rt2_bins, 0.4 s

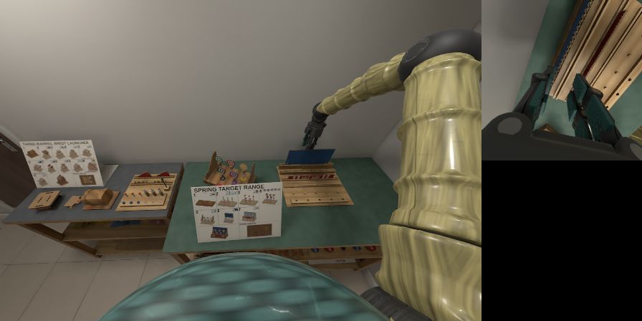R 857 -480 1028, 0 0 -100, -99 -11 0, 30. Base. Camera 132 -8 1666, 70 -5 -71, -8 -100 0

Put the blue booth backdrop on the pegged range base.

0 135 95 114 128 130 99 187 128 128 128
